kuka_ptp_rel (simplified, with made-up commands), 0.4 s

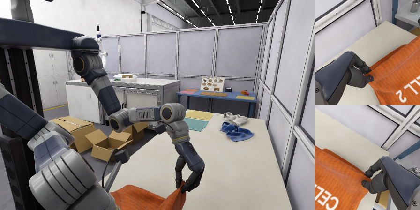R joints -31 47 58 72 -14 -78 -25, 602 -146 967, -14 23 -96, 99 9 -13, 2, tips 17 35 124, 21 52 126, 9 52 126, -12 48 122, -27 88 109. L joints 4 38 -17 68 21 -74 8, 605 85 966, -17 -22 -96, -98 17 13, 2, tips 15 -33 125, 21 -50 126, 5 -50 126, -13 -48 122, -28 -49 109. Torso joints 710. Base. Camera 738 -343 1346, -45 86 -25, 88 47 1

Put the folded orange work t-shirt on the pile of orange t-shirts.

R: PTP_REL {A1 8.56, A2 4.52, A3 -2.29, A4 -18.63, A5 -4.32, A6 6.03, A7 2.74}
R: GRIP(0.0)
L: PTP_REL {A1 -2.46, A2 7.40, A3 1.00, A4 -19.46, A5 2.95, A6 5.74, A7 -3.15}
L: GRIP(0.1)
